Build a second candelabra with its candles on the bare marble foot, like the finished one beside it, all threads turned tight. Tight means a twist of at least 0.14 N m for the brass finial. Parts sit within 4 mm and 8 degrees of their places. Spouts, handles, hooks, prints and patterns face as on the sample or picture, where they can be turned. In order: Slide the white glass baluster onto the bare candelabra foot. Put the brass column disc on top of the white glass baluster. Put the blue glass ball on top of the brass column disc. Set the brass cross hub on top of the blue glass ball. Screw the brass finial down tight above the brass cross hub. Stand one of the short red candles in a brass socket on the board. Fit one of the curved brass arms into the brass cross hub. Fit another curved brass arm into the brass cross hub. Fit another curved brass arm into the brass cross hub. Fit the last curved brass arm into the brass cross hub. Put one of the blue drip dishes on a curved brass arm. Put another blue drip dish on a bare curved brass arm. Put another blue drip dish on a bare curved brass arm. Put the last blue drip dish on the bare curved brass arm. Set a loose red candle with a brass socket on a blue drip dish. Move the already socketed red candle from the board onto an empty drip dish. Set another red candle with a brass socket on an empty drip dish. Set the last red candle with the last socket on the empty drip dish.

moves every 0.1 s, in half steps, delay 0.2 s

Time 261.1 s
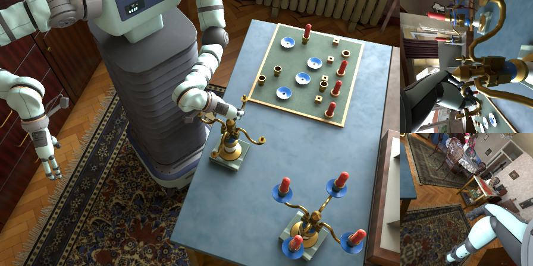C560 R389729364500600500517500401081t512492604i517586605m504587605e323686429 L514764421539579548416509553000t513468605i518452606m503459604e498746484

hold
hold
hold
hold
hold
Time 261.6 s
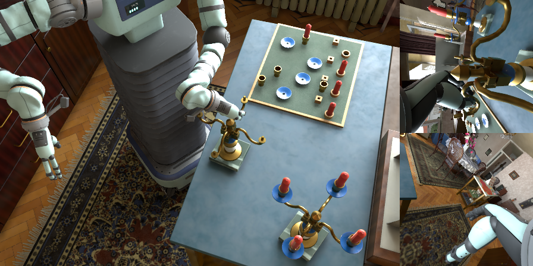C560 R389729364500600499517499401081t512492604i517586605m504587605e323686429 L514765421535582545415508552000t513468605i518452605m503459604e498746485

hold
hold
L500500502
hold
hold
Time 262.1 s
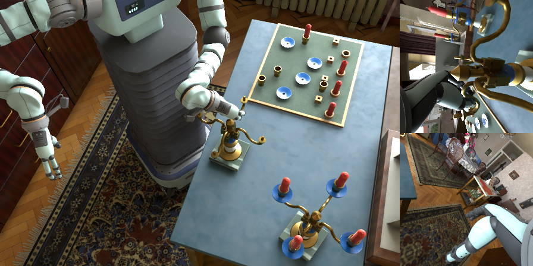C560 R389728364500600499517499401081t512492604i517586605m504587605e323686429 L514765421535582545415508552000t513468605i518452605m503459604e498746485

hold
Lt501496499i499504499
Lt500499500i500501500
Lt500501500i500499500m500499500
Lt500501500i500499500m500498500
